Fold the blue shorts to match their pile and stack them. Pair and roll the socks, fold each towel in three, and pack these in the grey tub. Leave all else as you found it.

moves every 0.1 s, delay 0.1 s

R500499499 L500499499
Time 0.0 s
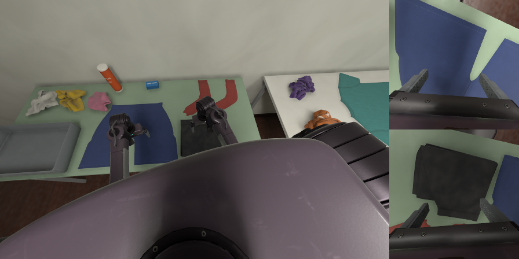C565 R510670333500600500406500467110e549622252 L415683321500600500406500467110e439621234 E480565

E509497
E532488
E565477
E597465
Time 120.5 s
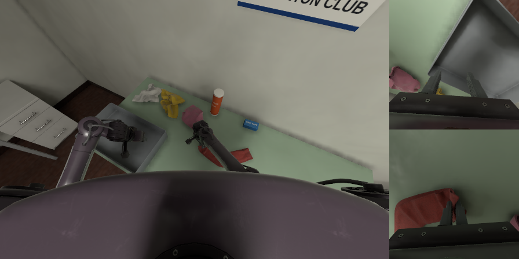C562 R513707326511598486439518577007e545619259 L425663320500597526400500500055e401610234 E500562

B507511500
hold
hold
hold
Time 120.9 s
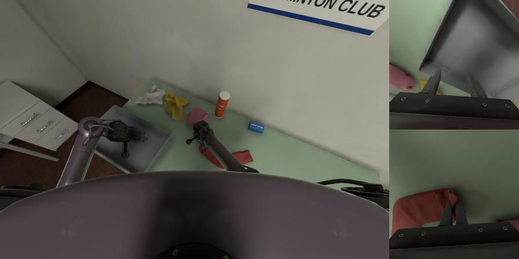C562 R513707326511598486439517577007e546619258 L425663320500597526400500500055e402610233 E500562

hold
hold
hold
hold
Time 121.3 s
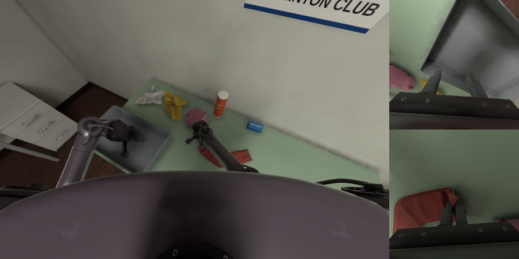C562 R511707327511598486439517577007e544619260 L424663321500597526400500500055e401610234 E500562

hold
hold
hold
R500499499
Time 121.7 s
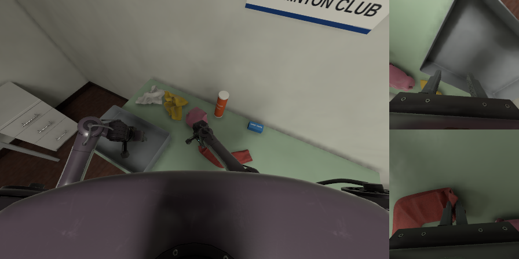C562 R512707327511599486439517577007e545619259 L424663321500597526400500500055e401610234 E500562

R500496500503499502500
R501494499506498505500
R502492497509497508500
R503490497512497510500
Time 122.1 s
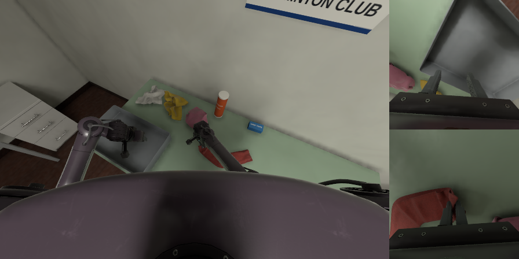C562 R512705327506600492436510577007e548621252 L424663321500597526400500500055e401610234 E500562

R503492496513497511500
R504494496512496511500
R504496497512496511500
R505498497512497511500
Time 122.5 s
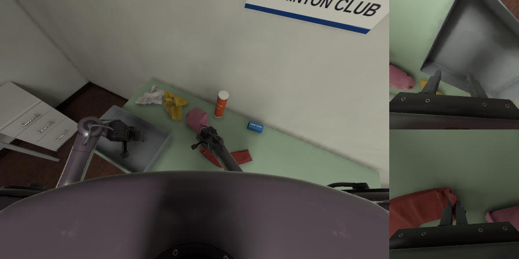C562 R513702326489599511433485572006e551623237 L424663321500597526400500500055e401610234 E500562

R506499495512496512500
R507499493512496512500
R508499492511497512500
R509500492511497512500
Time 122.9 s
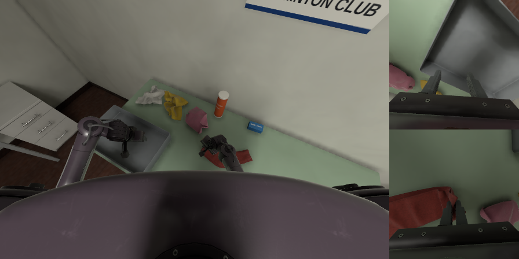C562 R515702324472592527434461564006e550621225 L424663321500597526400500500055e401610234 E500562

R508500493512498512500
R508500493512499512500
R508502492511499512500
R509505491511499513500
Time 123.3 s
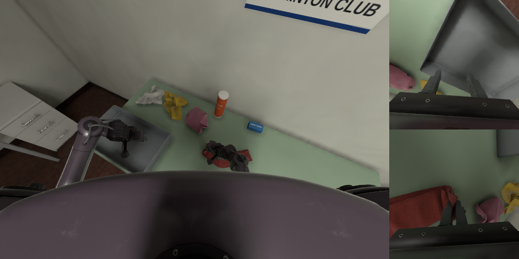C562 R519702321455579541441439553006e550620219 L424663321500597526400500500055e401610235 E500562

R509507492511500513500
R509508492511500512500
R507506494509500510500
R505504495506501507500
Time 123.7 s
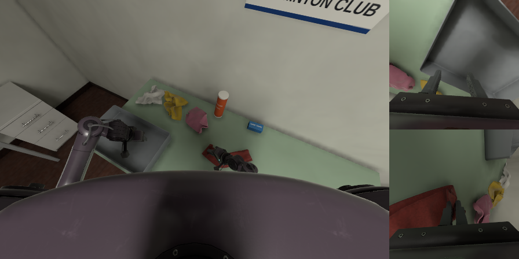C562 R522705318442562553454422541006e554620219 L424663321500597526400500500055e401610235 E500562

hold
R501501498501500501500 L500499499
hold
hold
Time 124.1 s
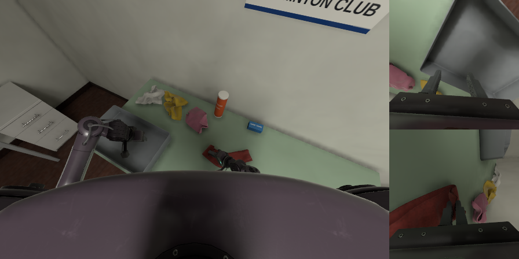C562 R523706317440557556458418538006e555620220 L424663321500597526400500500055e401610235 E500562

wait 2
R502499498
R504499496499500499500
R505500495
R505500496499499499500
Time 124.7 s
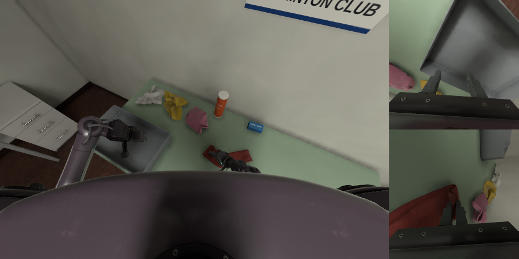C562 R524706316440558555457419539006e556620219 L424663321500597526400500500055e401610235 E500562

R503500497
hold
hold
hold
